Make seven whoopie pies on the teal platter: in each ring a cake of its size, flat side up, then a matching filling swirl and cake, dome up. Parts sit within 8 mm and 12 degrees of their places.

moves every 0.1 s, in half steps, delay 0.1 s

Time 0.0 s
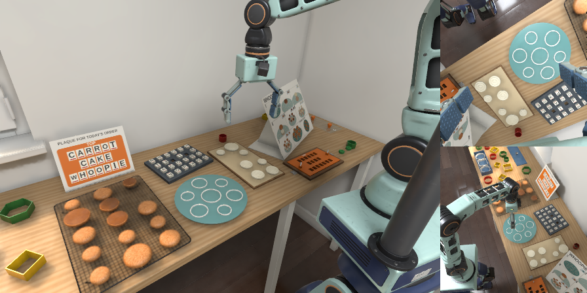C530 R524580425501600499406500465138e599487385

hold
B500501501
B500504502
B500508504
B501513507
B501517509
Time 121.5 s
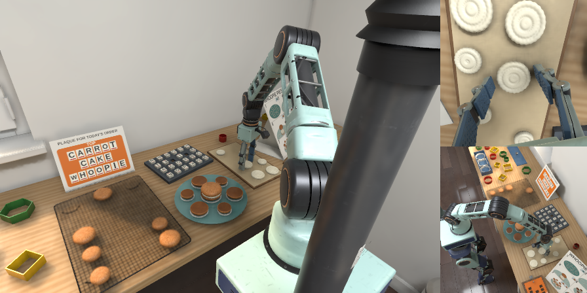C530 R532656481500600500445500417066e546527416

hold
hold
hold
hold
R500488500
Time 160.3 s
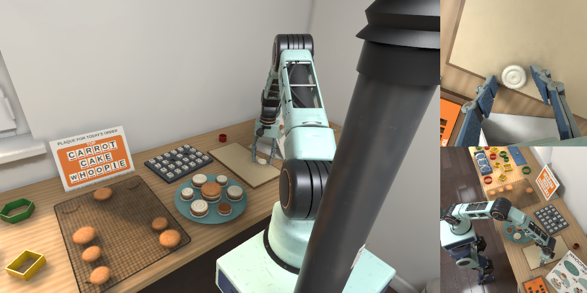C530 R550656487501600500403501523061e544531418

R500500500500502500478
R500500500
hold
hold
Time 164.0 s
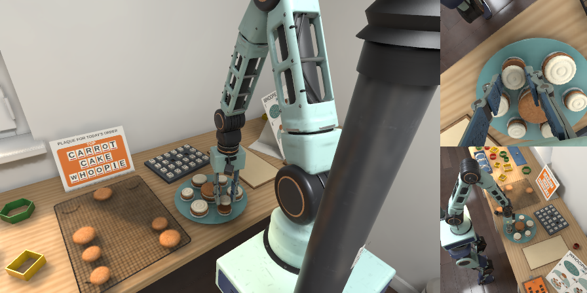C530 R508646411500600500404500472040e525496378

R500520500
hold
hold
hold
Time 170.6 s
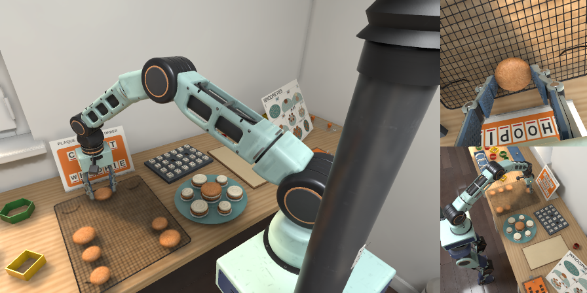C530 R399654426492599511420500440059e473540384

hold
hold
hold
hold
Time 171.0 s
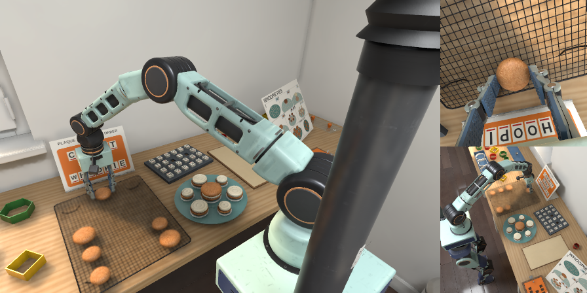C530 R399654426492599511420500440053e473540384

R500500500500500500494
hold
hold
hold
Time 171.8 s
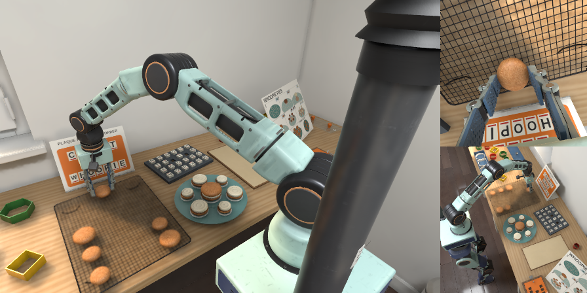C530 R399650426492599511420500440050e474538384

R559450512499508498500
R582462519499510498500
R596470523499512498500
R600474524499512498500
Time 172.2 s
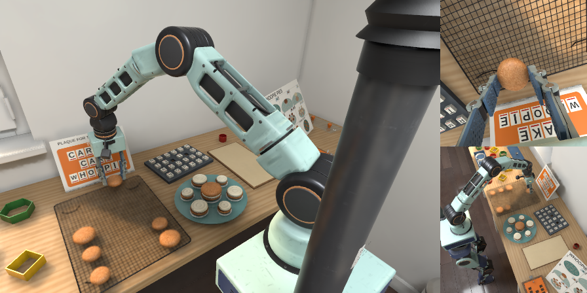C530 R413640429492599512416500445050e482525383

R600480524497512499500
R605484524499512498500
R603490525499512498500
R605496524499514498500
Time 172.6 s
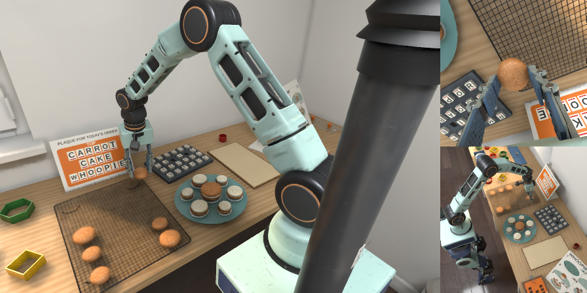C530 R438636435494599513411500454050e497511384

R607502526499514498500
R605506524500512500500
R605510524500512500500
R603514525499512498500
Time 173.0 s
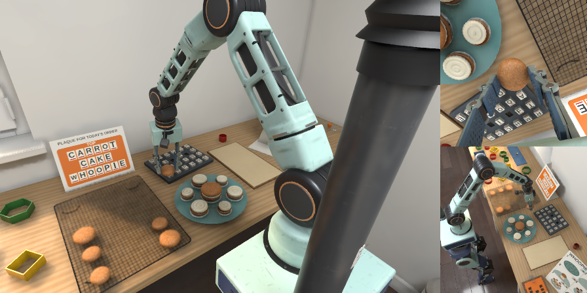C530 R458636440494599513407500462050e505506384

R599516524499512498500
R596516523499512498500
R573512516500510500500
R545508510500506500500
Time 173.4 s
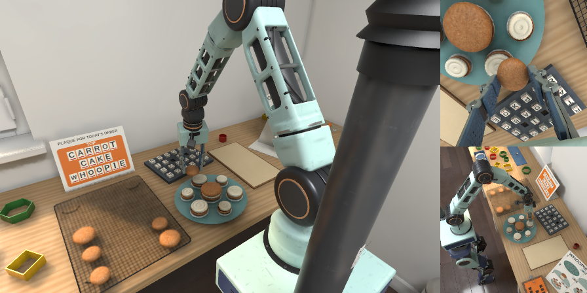C530 R479640446496599513405500470050e514504387

R523504505
hold
hold
hold
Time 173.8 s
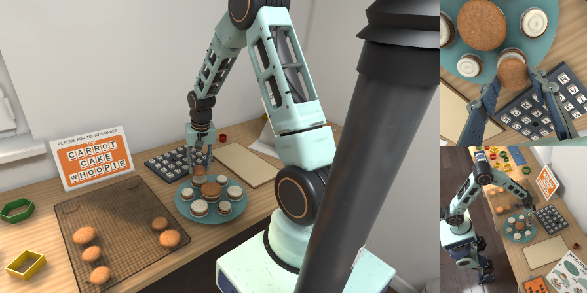C530 R483640446496599513404500472050e517504388

R501508502
R501520502
R501532502
R500534500
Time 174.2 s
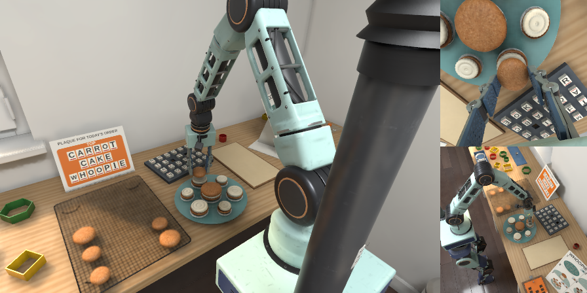C530 R483643447496599513404500472050e516505389

R500526500
R500514500
R500504500
hold
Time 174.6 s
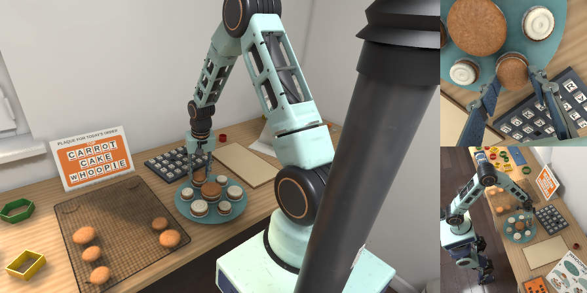C530 R483648447496599513404500472050e514508392

R500500500
hold
R500500500500500500520
hold
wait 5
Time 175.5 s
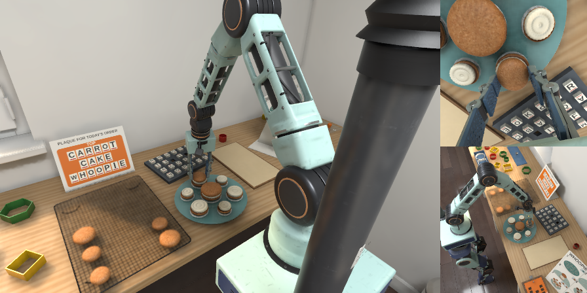C530 R483648447496599513404500472053e514508392

hold
R500498500
R500488500
R499474498
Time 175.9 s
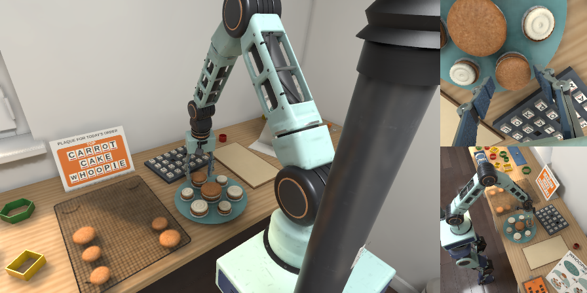C530 R483648447496599513404500472070e514508392

R491458490500498500500
R479452475499496498500
R460460454497492499500
R445472434497488499500
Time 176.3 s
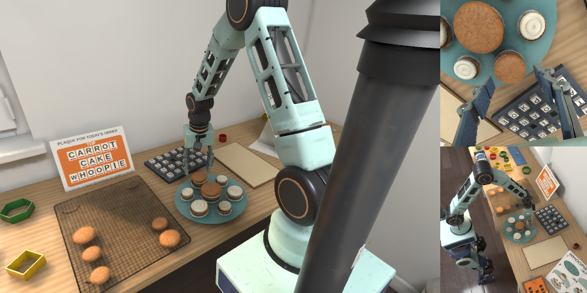C530 R481640444496599513404500471070e516503387

R435482424497486497500
R434488421495486497500
R431490419495486497500e483494474
R432492421495486497497e482496477
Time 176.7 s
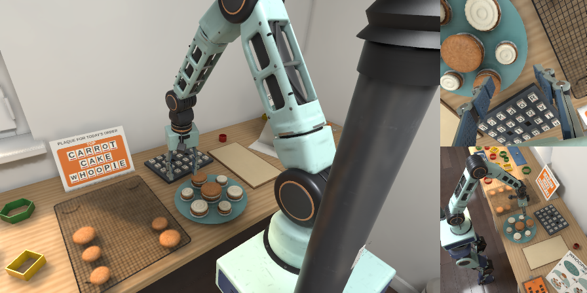C530 R468635429497599511408501462070e512500378

R432494421496484499500
R429496418496484499500
R431498419495486497500
R434500421495486497500
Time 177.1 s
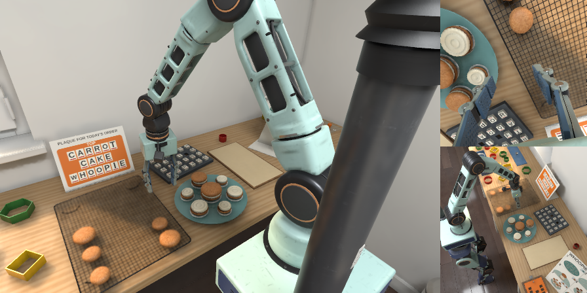C530 R454634411497600508413501451067e507499372

R432504421496484499500
R432508421496484499500
R431516419496486499500
R431522419496486499500
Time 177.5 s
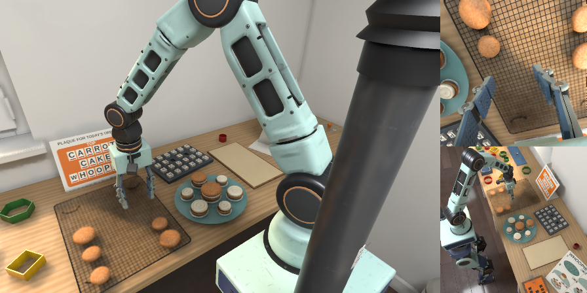C530 R439635394498600505419501442067e499502368

R435526423497486499500
R435532424497486499500
R438536428496486499500
R442538433496488499500
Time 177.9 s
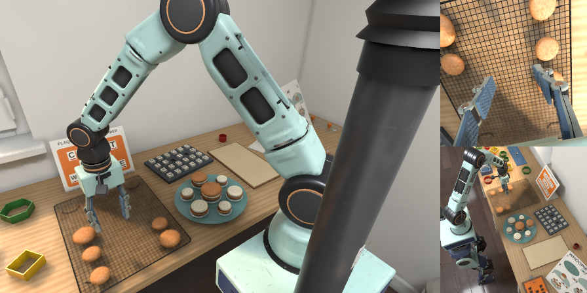C530 R425640377500600502425502434067e488508364

R457530451498490501500
R472520467498494501500
R489510485
R496502495
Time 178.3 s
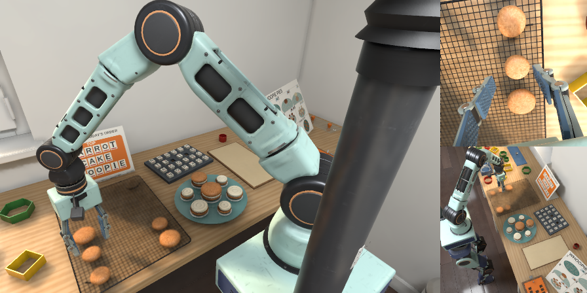C530 R416647366501600500430501428067e479515361

hold
hold
hold
R501502497500498500500
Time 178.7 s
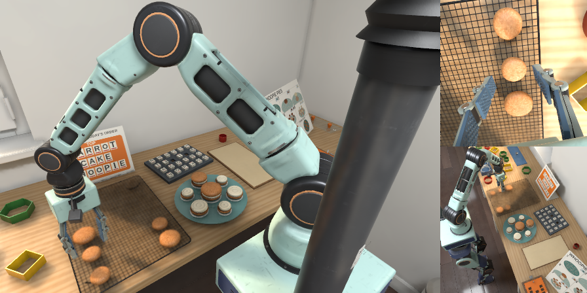C530 R415647365500600500430500428067e479516361

R503506495
R503508495500500500500
R503508497
R503508497
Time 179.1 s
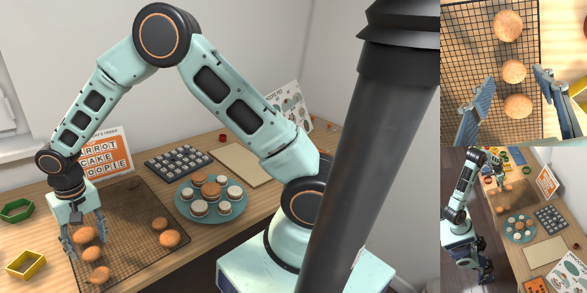C530 R416648364500600500431500428067e479516361

R501510497
R500512500
R500512500
R500510500
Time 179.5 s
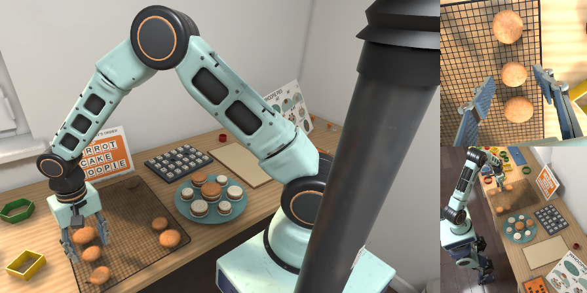C530 R416651364500600500431500428067e478517361

R500508500
R500510500
R500510500
R500510500
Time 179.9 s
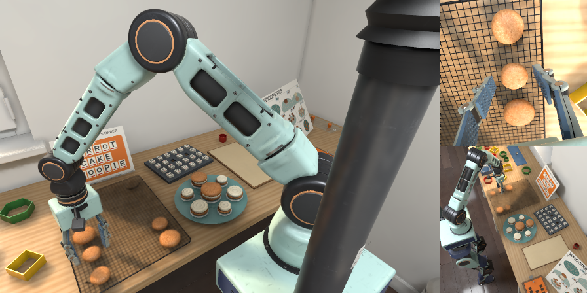C530 R416653364500600500431500428067e477518361

R500510500
R500512500
R500510500
R500500500
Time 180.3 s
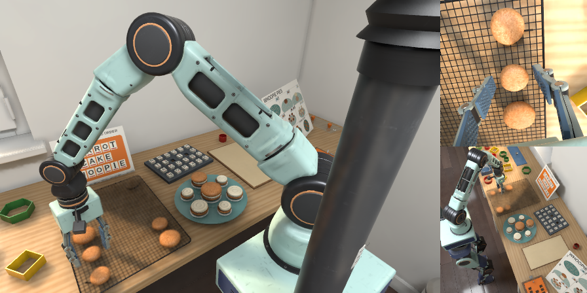C530 R416655364500600500431500428068e476519361

R500500500500500500497
hold
R500500500500500500496
hold
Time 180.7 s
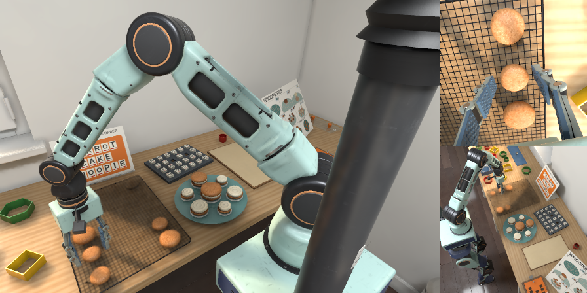C530 R416654364501600500431501428064e476519361

hold
R499498498
R499498498500500500490
R500498500500500500473
hold
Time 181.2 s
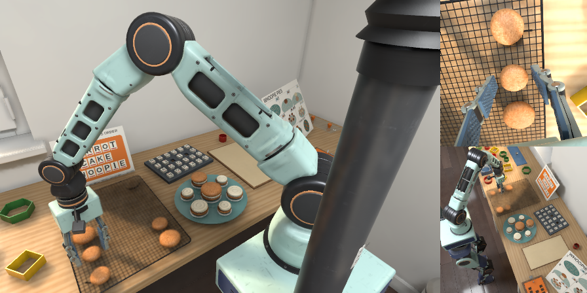C530 R416654364501600500431501428057e476519361

hold
hold
hold
hold
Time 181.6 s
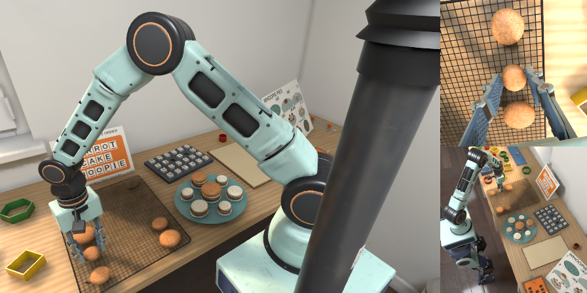C530 R416654364501600500431501428040e476519361

hold
R500486500500500500496
R501472502
R511456509500502500500
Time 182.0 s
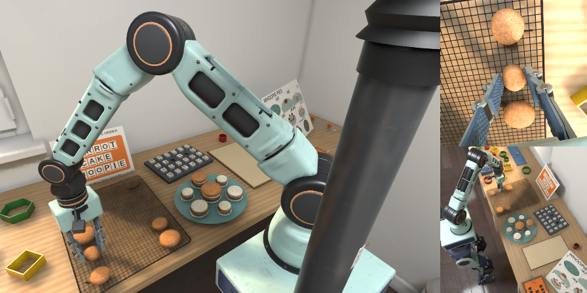C530 R416653364501600500431501428039e476518361

R524450522500506500500
R545456540500510500500
R563468557500514500500
R573478569500516500500
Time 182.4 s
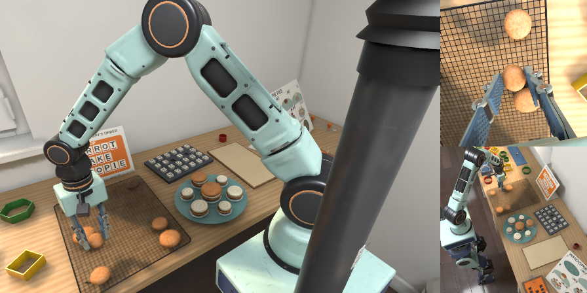C530 R421643368500600500428500431038e484511362

R576482572499516498500
R576482572499516498500
R579482573499518498500
R579486573500518500500
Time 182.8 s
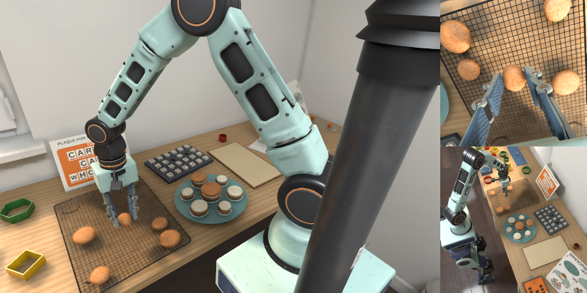C530 R437639384500600500420500440038e495504366

R579488573500518500500
R579492573499518498500
R579496573499516498500
R577500574502516499500
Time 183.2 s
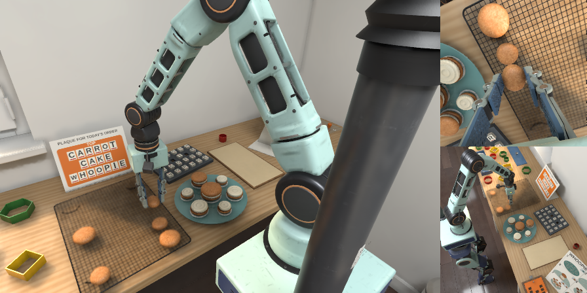C530 R454636400499600500412499452038e506499371

R579500575502518499500
R579502573500518500500
R579506575500518500500
R579508575502518499500
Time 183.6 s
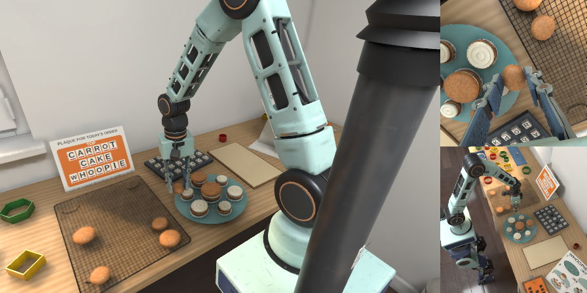C530 R471636416499600500407499463038e513498376

R579508575501518497500
R579510573499516498500
R579512575500516500500
R577512574502518499500
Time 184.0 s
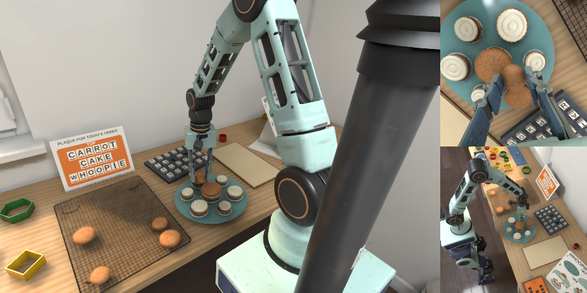C530 R488638432500600499403500476038e519500384

R572512567502516499500e531516538
R554510550502512499500
R536506532502508499500
R515502514502504499500
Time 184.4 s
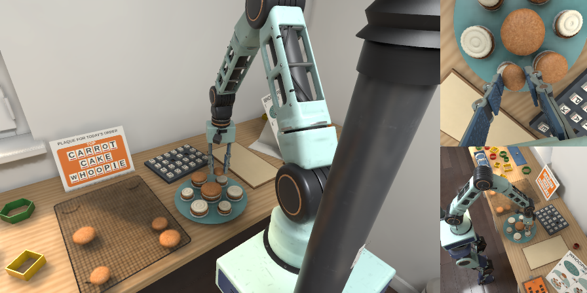C530 R503641446499600499401499487038e525504392

hold
R500500500
hold
R500502500
R500510500
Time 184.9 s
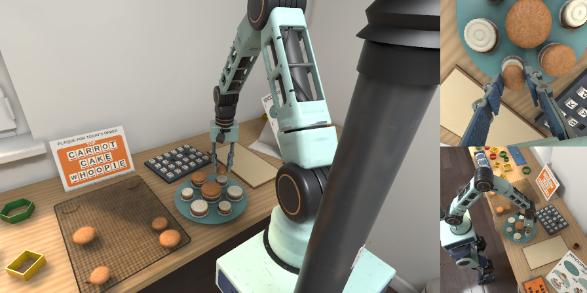C530 R505641448500600500401500489038e526504393

R502520499
R502530499
R500534500
R500526500
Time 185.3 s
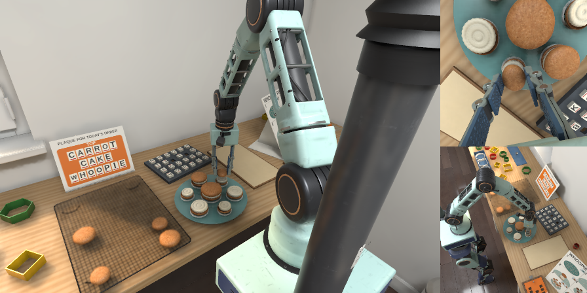C530 R505645448500600500401500489038e525506395

R500514500
hold
R500502500
hold
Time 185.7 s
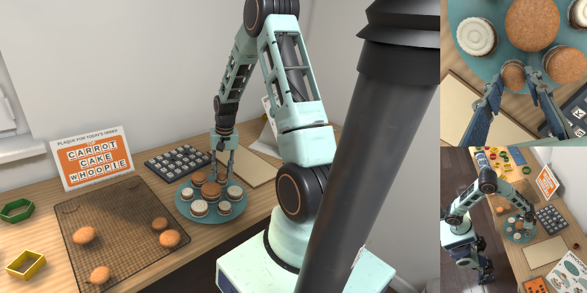C530 R505649448500600500401500489038e525508397

hold
hold
R500500500500500500518
hold
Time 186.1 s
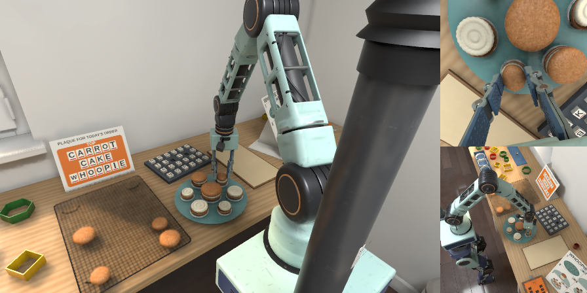C530 R505649448500600500401500489038e524508397

hold
hold
R500498500
R500486500
